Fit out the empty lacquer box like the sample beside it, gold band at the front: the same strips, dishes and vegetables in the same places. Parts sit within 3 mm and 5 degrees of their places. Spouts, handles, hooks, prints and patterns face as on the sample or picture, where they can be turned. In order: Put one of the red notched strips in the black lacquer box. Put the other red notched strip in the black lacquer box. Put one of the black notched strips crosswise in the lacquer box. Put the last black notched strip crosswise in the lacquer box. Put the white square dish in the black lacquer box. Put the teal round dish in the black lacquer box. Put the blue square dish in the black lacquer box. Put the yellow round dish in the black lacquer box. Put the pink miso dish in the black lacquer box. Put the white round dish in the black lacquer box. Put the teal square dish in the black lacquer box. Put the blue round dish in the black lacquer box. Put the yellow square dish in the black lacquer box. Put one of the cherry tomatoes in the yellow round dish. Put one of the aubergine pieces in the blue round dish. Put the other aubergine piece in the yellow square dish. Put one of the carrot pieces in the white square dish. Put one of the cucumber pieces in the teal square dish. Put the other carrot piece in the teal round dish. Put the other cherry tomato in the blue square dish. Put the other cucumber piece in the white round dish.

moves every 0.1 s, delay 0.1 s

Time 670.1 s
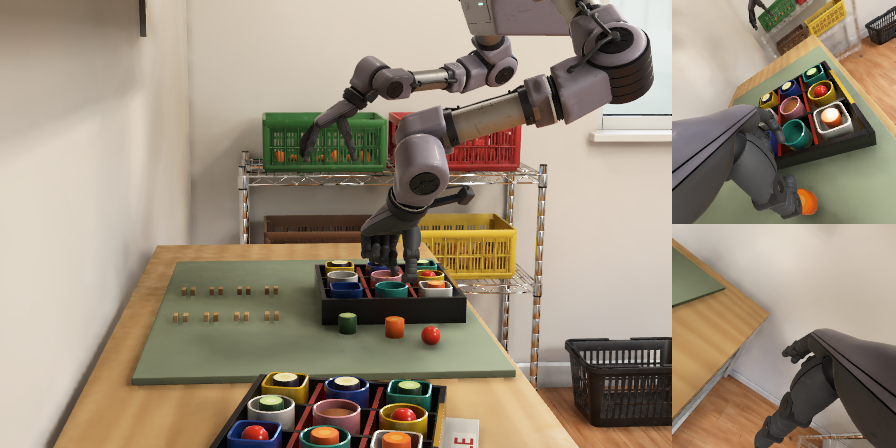C511 R493575813500600500400500492096t515488623i526605624m505606625r484606622l460602603e594520843 L521601612500600500536500407027t516483609i524425609m505457574r489460566l473462560e598515600

L496529481500503500500
L499524494
L500515500
hold
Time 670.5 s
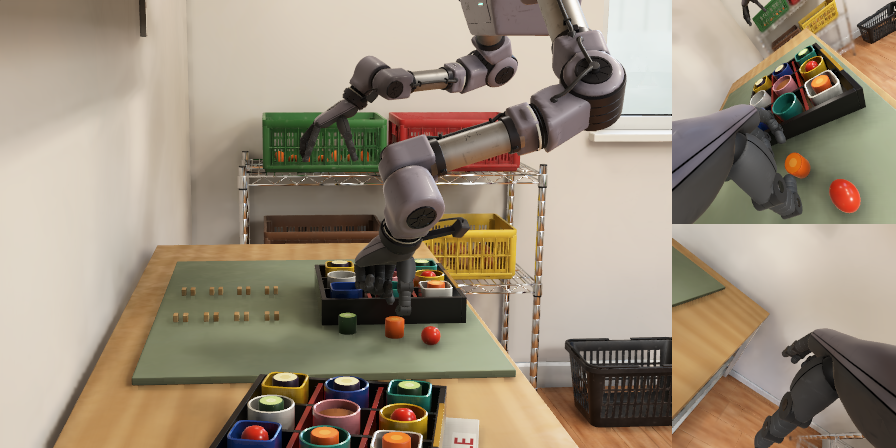C511 R493575813500600500400500492096t515488623i526605624m505606625r484606622l460602603e594521843 L520610607500600501534501406027t516483609i524425609m505457574r489460566l473462560e593525606

L500500500
hold
hold
hold
L500505500t500495500i500503500
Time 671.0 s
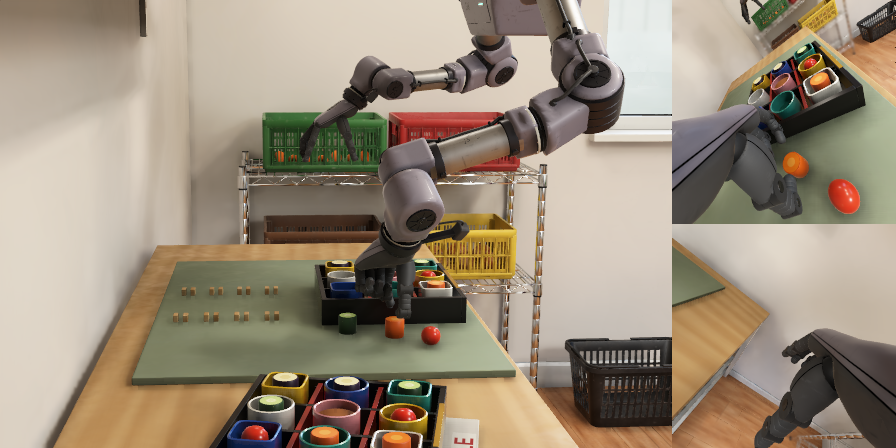C511 R493575813500600500400500492096t515488623i526605624m505606625r484606622l460602603e594521843 L520610607500600500534500406027t516483609i524425609m505457574r489460566l473462560e593525607

L501510501500501500500t500494500i500505500
L500509501
L500505500t500497500i500505500
Lt500498500i500505500
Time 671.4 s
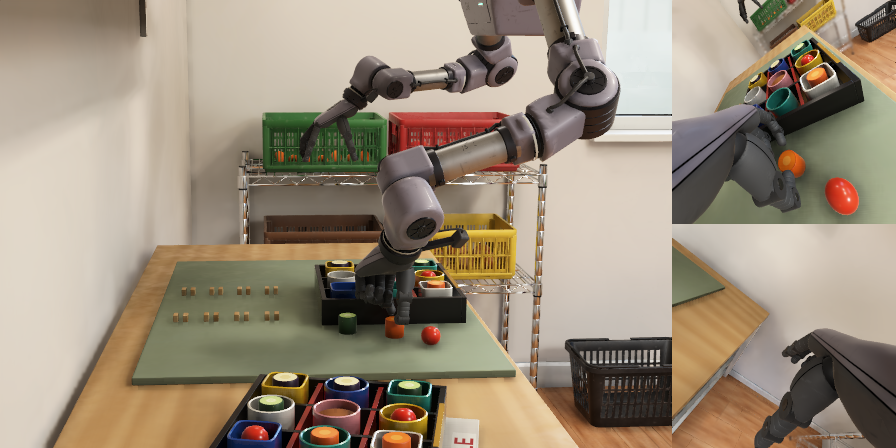C511 R493575813500600500400500492096t515488623i526605624m505606625r484606622l460602603e594521843 L520613607500600500533500406019t516477609i523430609m505457574r489460566l473462560e591527609

Lt500498500i500505500
Li500505500
Lt500498499i500505500
Lt500497499i500505500
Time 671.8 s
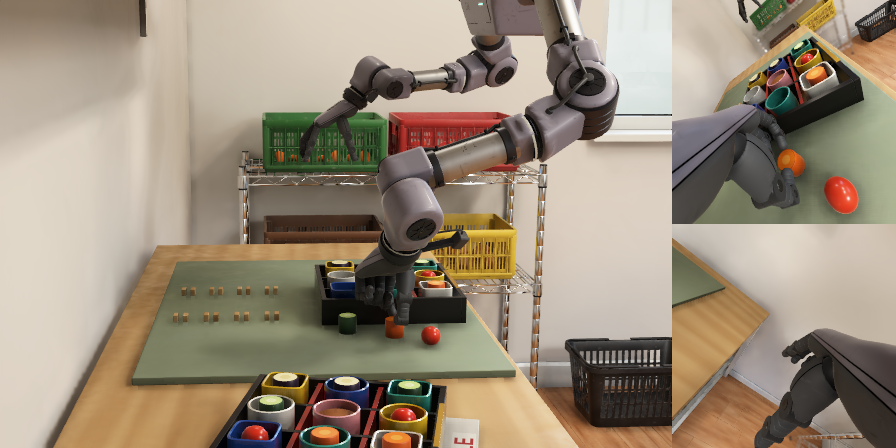C511 R493575813500600500400500492096t515488623i526605624m505606625r484606622l460602603e594521843 L520614607500600500533500406014t516475609i522436609m505457574r489460566l473462560e591528609

Lt500501500i500501500
Lt500497499i500502498m500500499r500500499l500500499
Lt501495498i500504497m500500497r500500497l500500497
Lt501494498i500505498
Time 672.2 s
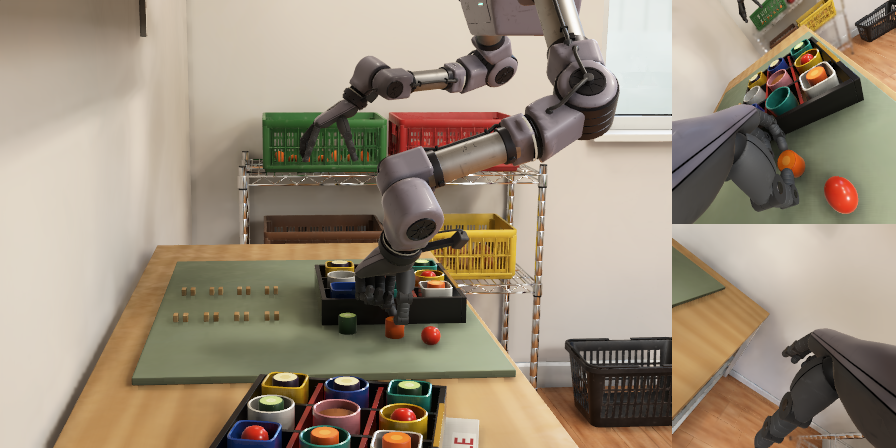C511 R493575813500600500400500492096t515488623i526605624m505606625r484606622l460602603e594521843 L520614607500600500533500406013t515475609i522436609m505457573r489460564l473462558e591528609

L500499500t501494498i500507498m500500497r500500497l500500497
L500491500m500500497r500500497l500500498
L500480500500499500500m500500497l500500498
L500467504499497500500m500500497r500500497l500500498
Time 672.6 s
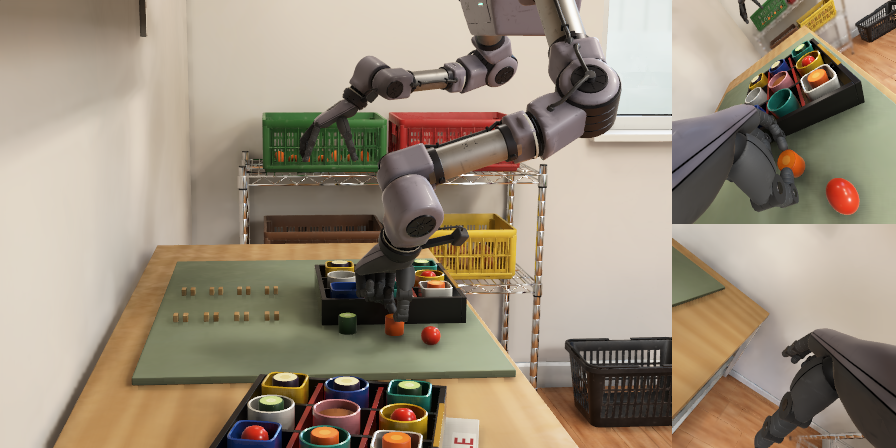C511 R493575813500600500400500492096t515488623i526605624m505606625r484606622l460602603e594520843 L520610607500600500534500406013t515475609i522436610m505457569r489460561l473462555e593524606

L500460512500495500500
L500467528501492500500m500500497r500499497l500499498
L500479542501489500500
L501492549501488500500m500500497l500499498
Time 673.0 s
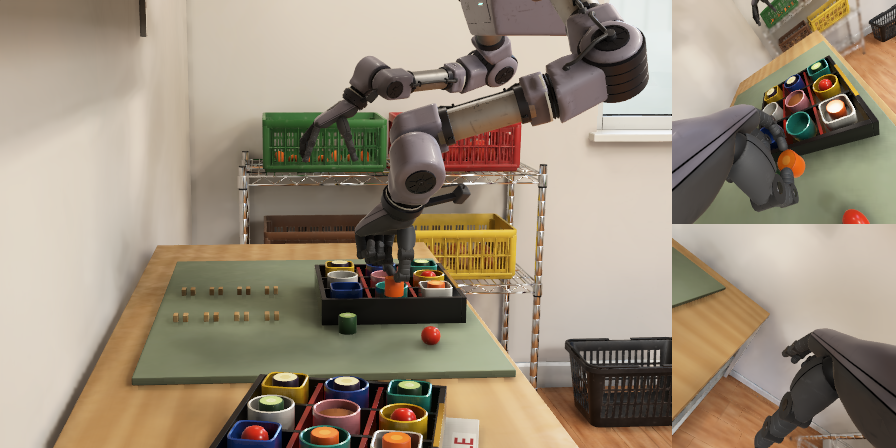C511 R493575813500600500400500492096t515488623i526605624m505606625r484606622l460602603e594521843 L520597617500600500544500410013t515475609i522436610m505457566r488459557l473462553e600512598

L501500545501488500500i500507496r500499499
L500506535500490500500
L500509521500493500500m500499499r500499499l500499499
L500506509
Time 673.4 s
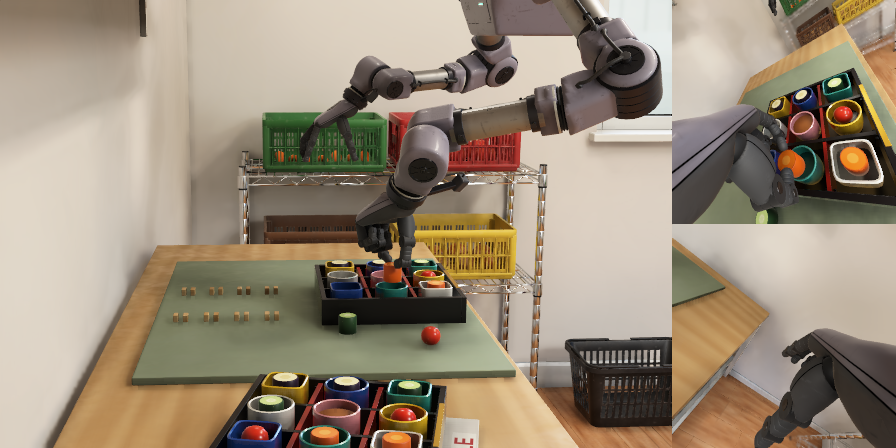C511 R493575813500600500400500492096t515488623i526605624m505606625r484606622l460602603e594521843 L520598632500600500556500417013t515475609i522436610m505456564r488458556l472461551e607522608

hold
L499500500
hold
L500502500
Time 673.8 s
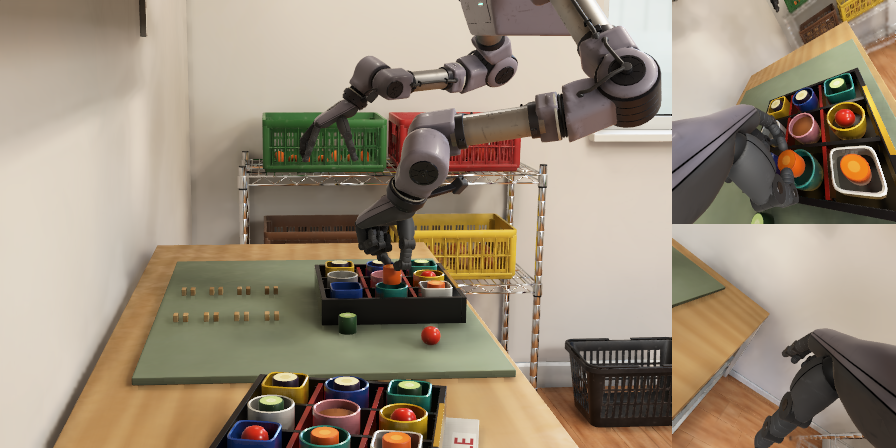C511 R493575813500600500400500492096t515488623i526605624m505606625r484606622l460602603e594521843 L520599633500600500557500418013t515475609i522436610m505456563r488458556l472460551e608523610

L500509500
L500516500
L500517501
L500514500
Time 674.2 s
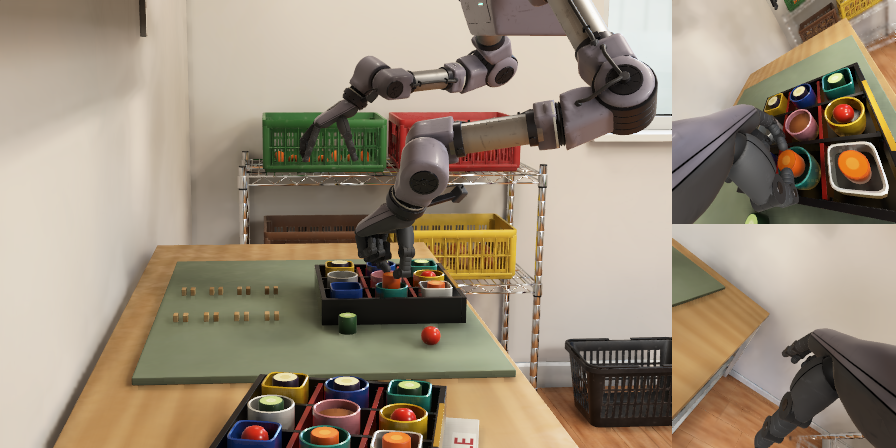C511 R493575813500600500400500492096t515488623i526605624m505606625r484606622l460602603e594521843 L520604633500600500557500418013t515475609i522436610m505456563r488458556l472460551e607527614

hold
L500503499
hold
hold
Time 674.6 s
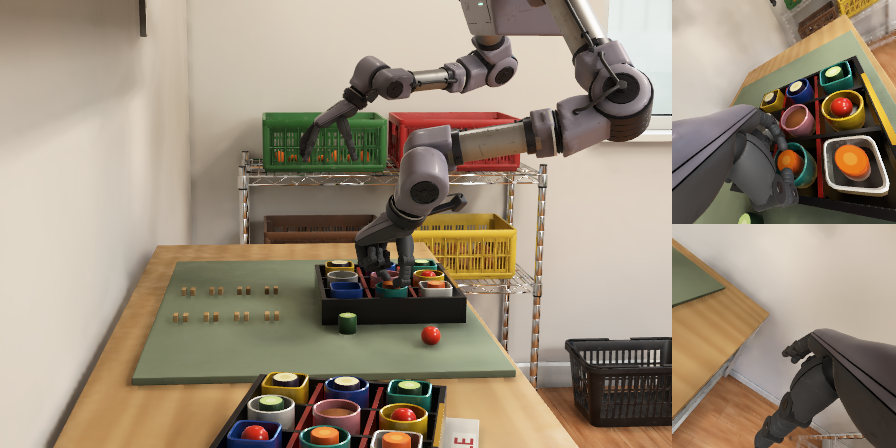C511 R493575813500600500400500492096t515488623i526605624m505606625r484606622l460602603e594521843 L520606633500600500557500418013t515475609i522436610m505456563r488458556l472460551e607529616

Lt501495498i500505497r500499500
Lt500498499i500502499
Lt500501500i500499500r500501500
Lr500501500
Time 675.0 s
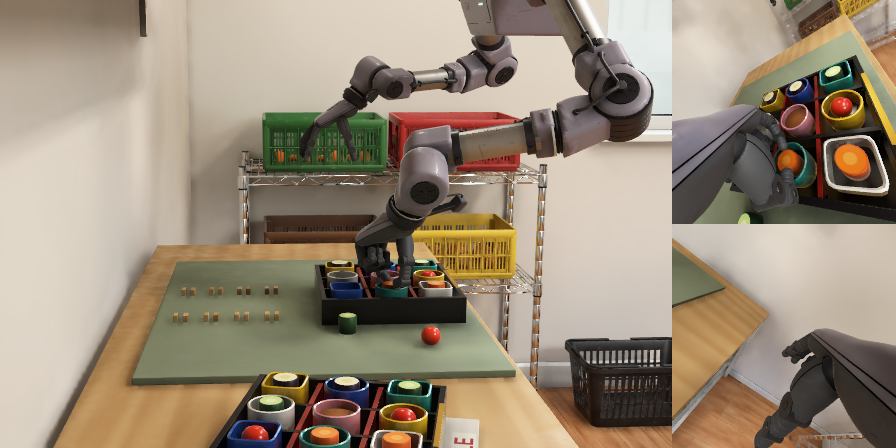C511 R493575813500600500400500492096t515488623i526605624m505606625r484606622l460602603e594521843 L520606633500600500557500418014t515475609i522436610m505456563r488457556l472460551e607529616

L500499500t500502500i500499500
Lt500503500i500495500m500501504r500501503l500501503
Lt500506500i501492500m500500506r500501505l501502505
Lt500508501i501490500m500500506r500501505l500502506
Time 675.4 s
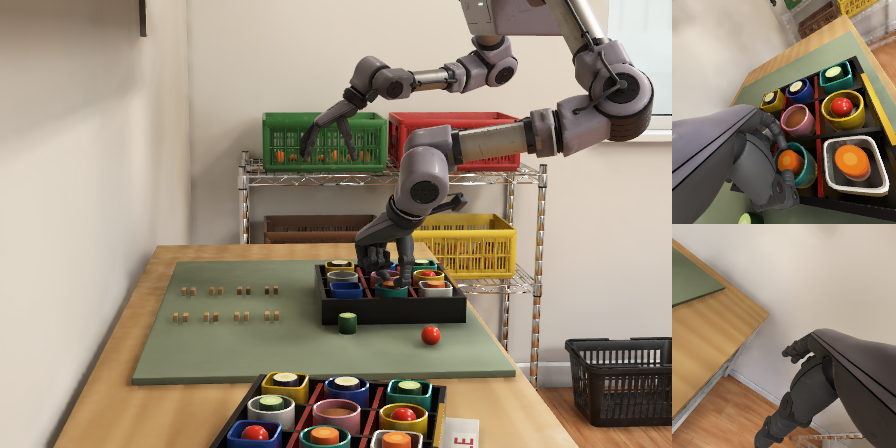C511 R493575813500600500400500492096t515488623i526605624m505606625r484606622l460602603e594521843 L520606633500600500557500418020t515479609i523431610m505456567r488459559l473462554e607529616

Lt500506500i501492500m500500506r500501506l500501505
Lm500500505r500501505
Lt500500499r500500504l500500502
hold
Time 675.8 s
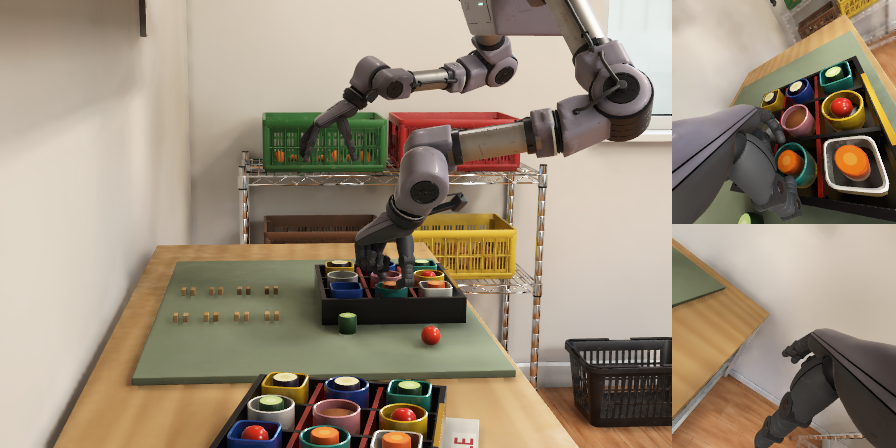C511 R493575813500600500400500492096t515488623i526605624m505606625r484606622l460602603e594521843 L520606633500600500557500418029t515484609i524423610m505456574r489460566l473463559e607529616

L500499500
L501490499
L502482496
L507483480
L513489464
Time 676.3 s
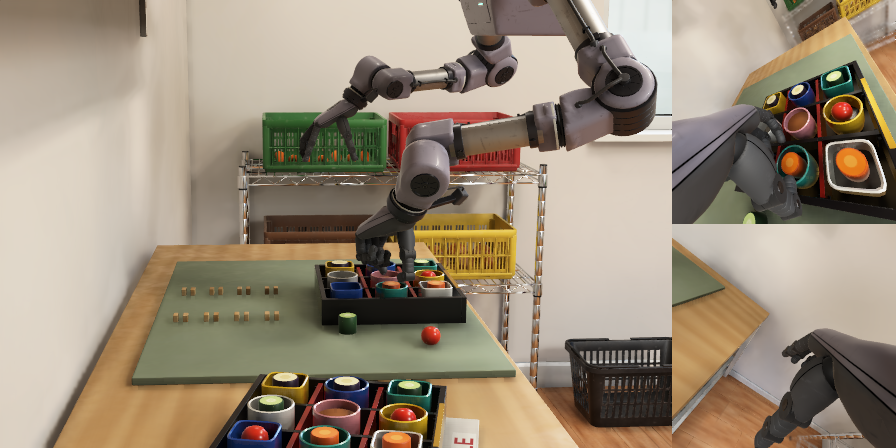C511 R493575813500600500400500492096t515488623i526605624m505606625r484606622l460602603e594520843 L521601632500600500556500417029t515484608i524423610m505456574r489460566l473463559e608521608

L517495453
L518498449
L518500450
L517502451
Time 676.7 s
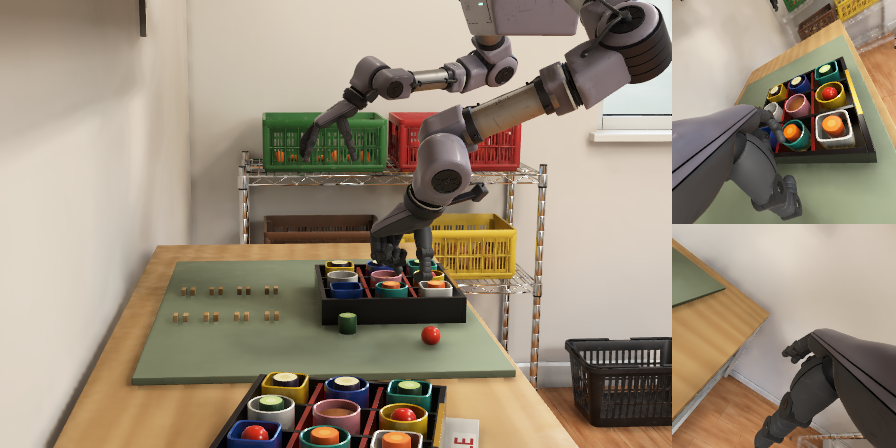C511 R493575813500600500400500492096t515488623i526605624m505606625r484606622l460602603e594520843 L528599612500600500557500417029t515484608i524423610m505456574r489460566l473463559e601498591

L514514459
L511526471
L507529488
L502523497500500500500
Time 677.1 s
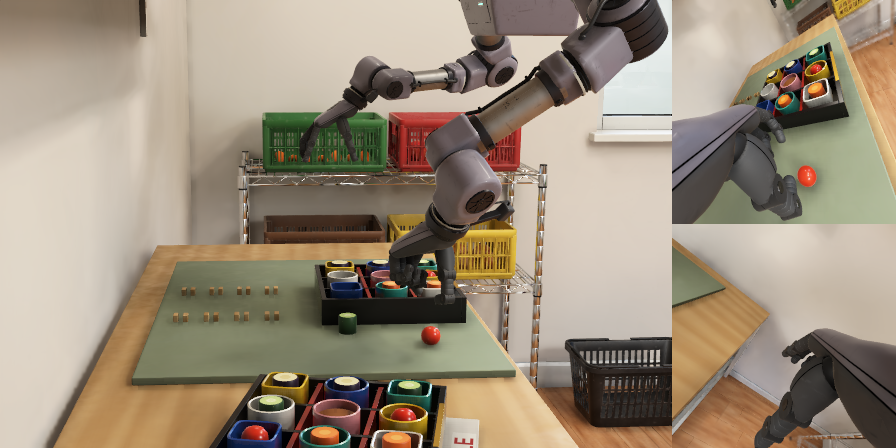C511 R493575813500600500400500492096t515488623i526605624m505606625r484606622l460602603e594521843 L534606597500600501557500418029t515484608i524423610m505456574r489460566l473463559e601505595

L500513500
hold
hold
hold
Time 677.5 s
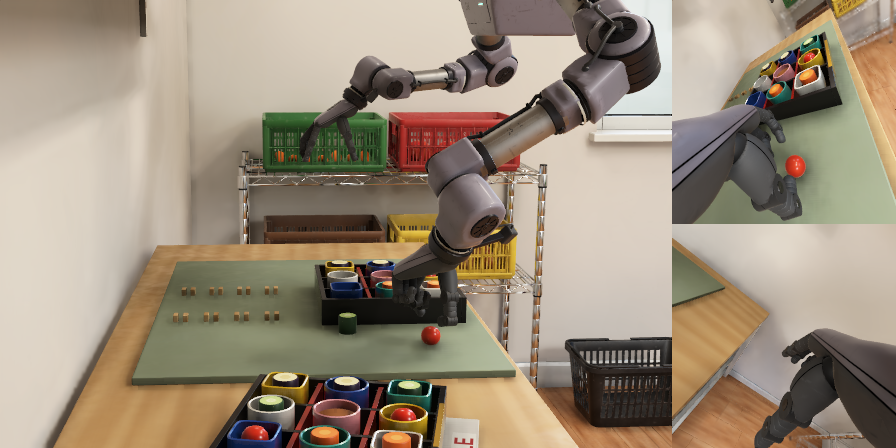C511 R493575813500600500400500492096t515488623i526605624m505606625r484606622l460602603e594521843 L534611597500600500557500418029t515484608i524423610m505456574r489460566l473463559e602510597

L500510500t500496500i500502500
L500519500t500493500i499505500
L500519501
L500510500i499505500
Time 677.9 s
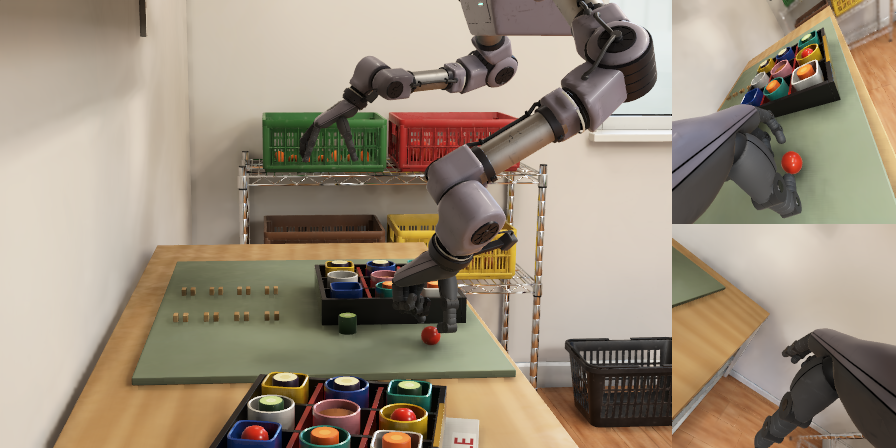C511 R493575813500600500400500492096t515488623i526605624m505606625r484606622l460602603e594521843 L534616597500600501557501418023t515479608i523427610m505456574r489460566l473463559e601516601

L500504499499500500500t500498500i499505500
Li499505500
Lt500498500i499505500
Lt500498500i499505500
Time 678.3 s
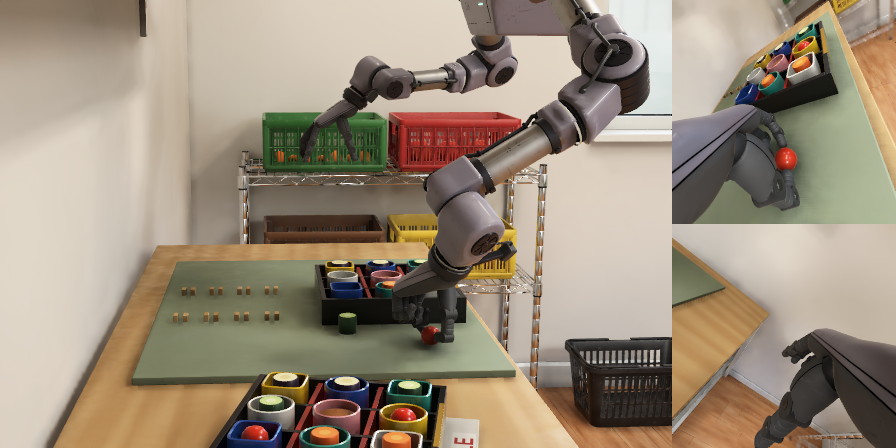C511 R493575813500600500400500492096t515488623i526605624m505606625r484606622l460602603e594521843 L534617597500600500557500418017t515476608i523433610m505456574r489460566l473463559e601517602

Lt500497500i499505500
Lt500501500i500501500
Lt501499499i500502498r500500499
Lt501497498i500504497m500500497r500500497l500500498
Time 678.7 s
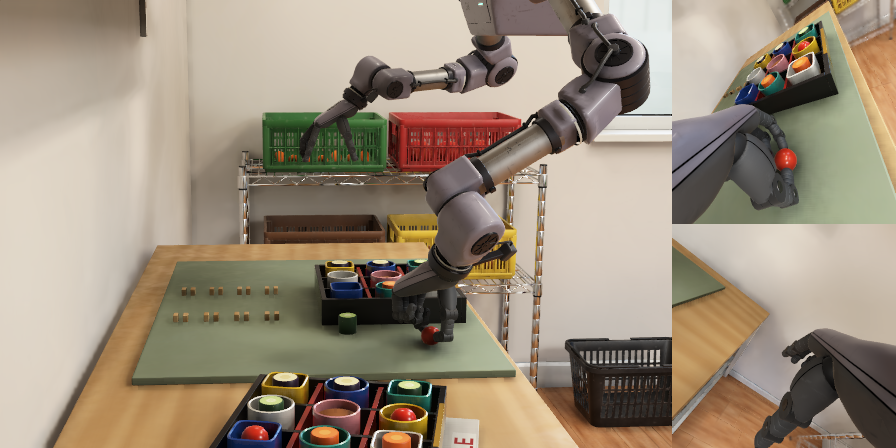C511 R493575813500600500400500492096t515488623i526605624m505606625r484606622l460602603e594521843 L534617597500600500557500418014t515476609i522436610m505456574r489460566l473463559e601517602

Li500503498
L500498500t500496499i500504499m500500497r500500497l500500497
L500488500500499500500m500500497r500500497
L500476499i500505499m500500497l500500498
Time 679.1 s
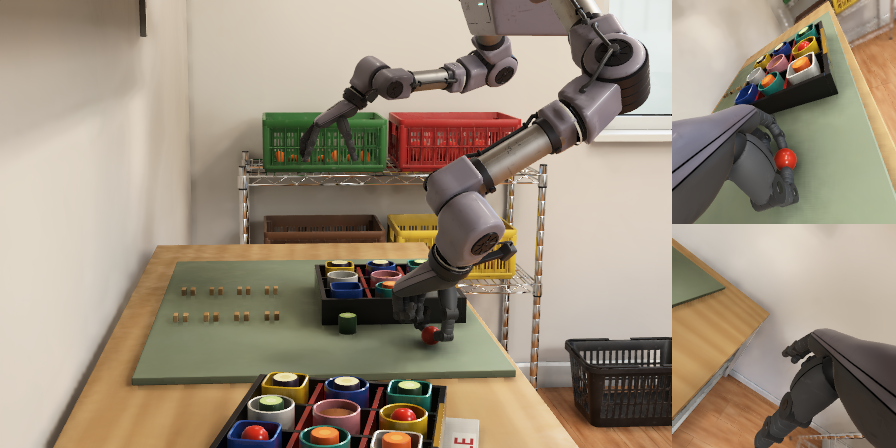C511 R493575813500600500400500492096t515488623i526605624m505606625r484606622l460602603e594521843 L534617597500600500557500418012t515474608i522437609m505456570r489460562l473462556e601515601

L499461498500498500500m500500497r500500497l500500498
L497452501500496501500t501496499m500500497l500500498
L486462515500492500500
L474478530501488499500m500500497r500499498l500499498
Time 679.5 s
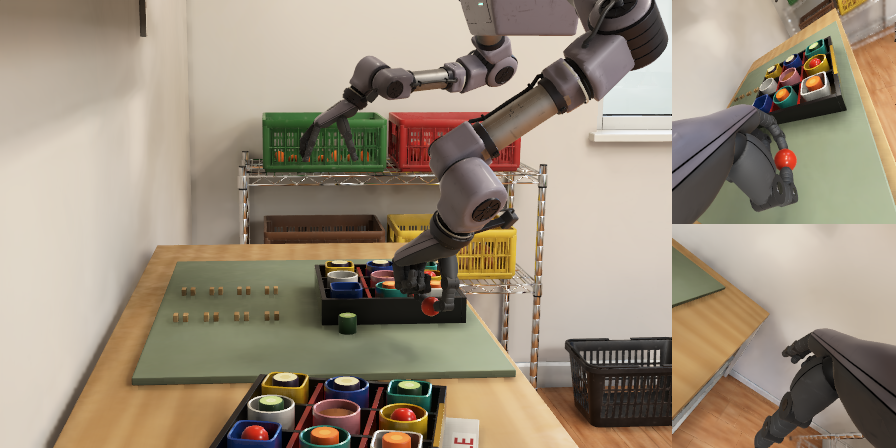C511 R493575813500600500400500492096t515488623i526605624m505606625r484606622l460602603e594520843 L533600597500600499561499420012t515474608i522437610m505456566r489460559l473463554e598490588

L467492540502486500500
L464497539501486501500
L461500540500484501500
L461501541499484501500t500496499r500499500l500499500
